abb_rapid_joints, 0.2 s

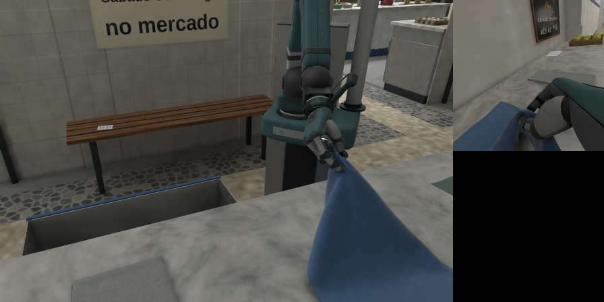R joints -18 1 139 -21 65, 523 193 1040, 37 70 -62, 88 -47 0, 0, tips 16 44 122, 16 60 124, 6 45 62. Torso joints 586. Camera 1181 216 1392, -82 -35 -46, -39 92 -1
MoveAbsJ [-18.4,1.1,139.5,-20.9,64.9], vmax, fine, tool0;
g_MoveTo 0.0;
Set_thumb [16.3,43.7,121.8];
Set_index [15.7,60.1,124.2];
Set_middle [6.3,45.2,62.4];
Set_torso [585.9];

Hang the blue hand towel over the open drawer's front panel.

MoveAbsJ [-14.6,-4.9,136.1,-11.5,65.0], vmax, fine, tool0;
Set_thumb [18.8,64.5,111.8];
Set_index [20.1,36.9,114.1];
Set_middle [6.3,45.0,63.1];
